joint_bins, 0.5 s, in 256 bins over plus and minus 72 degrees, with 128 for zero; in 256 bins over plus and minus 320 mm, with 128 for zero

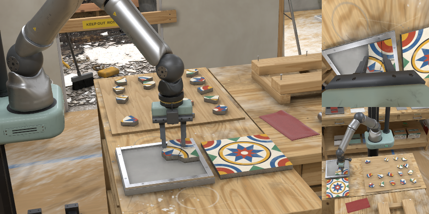R joints 41 40 -4 94 3 46 -126, 448 -381 48, 0 0 -100, 99 -17 0, 44. Torso joints 537. Base. Camera 200 -1729 723, 15 91 -38, 98 -18 -5

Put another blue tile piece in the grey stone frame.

117 118 131 139 125 127 134 157 128 128 128 128
